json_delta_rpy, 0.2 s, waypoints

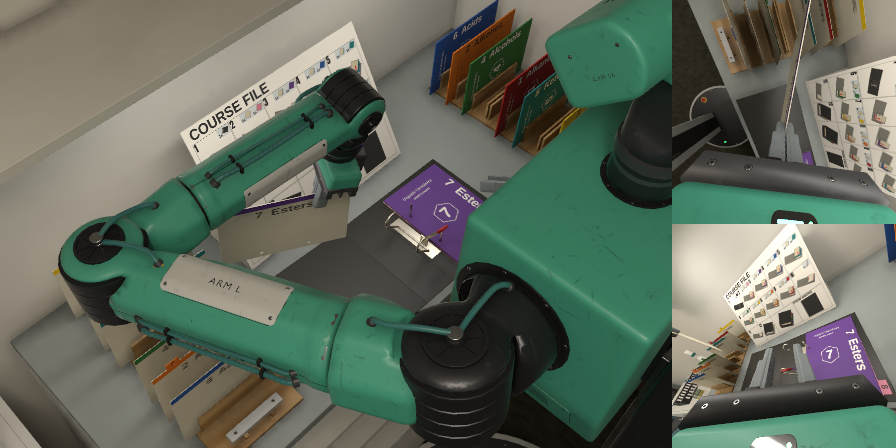R 345 -257 1030, 89 33 -32, 14 -86 -50, 28. L 462 49 1158, 17 13 -98, 87 -48 9, 0. Base. Camera -86 574 2086, 42 -43 -79, -72 -70 0

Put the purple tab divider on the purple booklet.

{"right": {"position": {"x": -12.1, "y": 14.8, "z": 3.9}, "rotation": {"roll": -8.7, "pitch": -8.9, "yaw": 6.2}}, "left": {"position": {"x": -16.9, "y": -59.5, "z": -17.8}, "rotation": {"roll": 0.9, "pitch": 1.9, "yaw": -12.0}}, "base": {"forward": 0.1, "left": 0.0, "turn_left": 0.0}}
